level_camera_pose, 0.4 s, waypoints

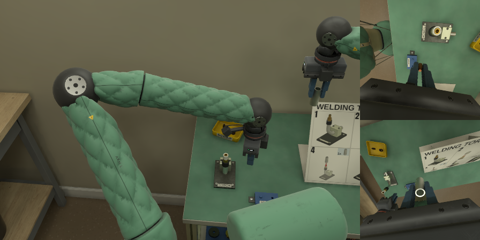R 389 675 822, 0 100 0, 99 0 -13, 24. L 183 860 718, 1 100 0, 29 0 96, 11. Camera 1038, -4 68 73, 100 6 0
R597669455500600500599500487024 L546715430501600500529500596011

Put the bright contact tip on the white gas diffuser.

R597669455500600500599500487000 L528711439500600500516500599000
